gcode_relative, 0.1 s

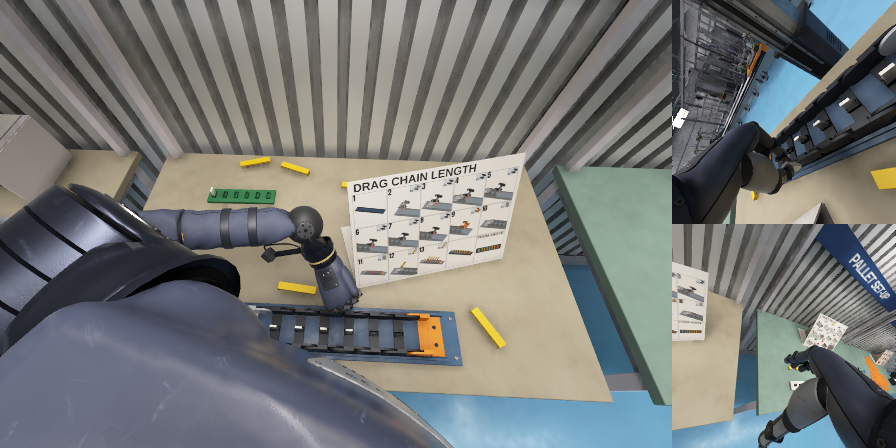R 441 -440 422, 0 0 -100, 100 0 0, 96, tips 15 -12 123, 21 106 124, 4 106 125, -13 107 122, -28 104 102. L 279 122 91, 28 -29 -91, 72 69 0, 0, tips 15 -40 124, 17 -55 125, 7 -45 63, -10 -43 55, -22 -42 51. Base. Camera 107 37 752, 43 28 -86, 55 -84 0

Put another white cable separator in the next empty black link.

T2 G91 G1 X-4.7 Y-22.8 Z-2.1 A0.0 B0.0 C-3.9 S0.1
